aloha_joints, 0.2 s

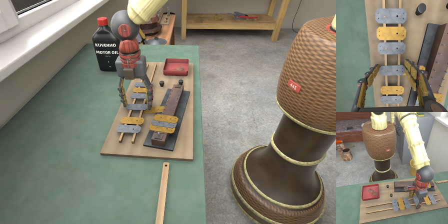R joints 8 59 21 51 0 49 -80, 789 -109 37, 0 0 -100, -95 32 0, 79. Torso joints 324. Camera 824 507 504, -18 -74 -65, -97 26 -2
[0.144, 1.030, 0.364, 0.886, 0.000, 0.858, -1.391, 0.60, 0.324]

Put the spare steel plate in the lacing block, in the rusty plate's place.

[0.144, 1.030, 0.364, 0.886, 0.000, 0.858, -1.390, 0.57, 0.324]
